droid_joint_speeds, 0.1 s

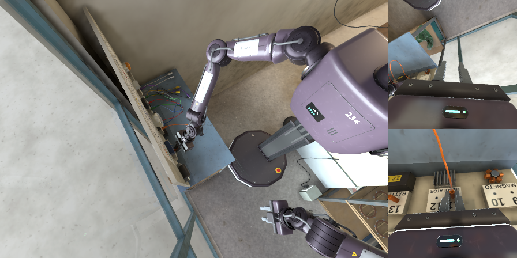R joints 50 49 -90 79 -17 -30 99, 590 -275 108, 58 -1 -81, 1 100 0, 11. L joints 62 66 -76 127 -71 -24 115, 408 197 284, 26 -14 -96, 48 88 0, 30. Torso joints 935. Base. Camera 585 -16 1125, -13 -29 -95, -86 51 -4

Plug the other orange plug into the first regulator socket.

[0.00, 0.00, -0.01, 0.02, 0.00, -0.03, -0.01, 0.78, 0.00, 0.01, 0.00, 0.01, 0.00, -0.01, 0.01, 0.73, 0.001, 0.000, 0.000, 0.00]
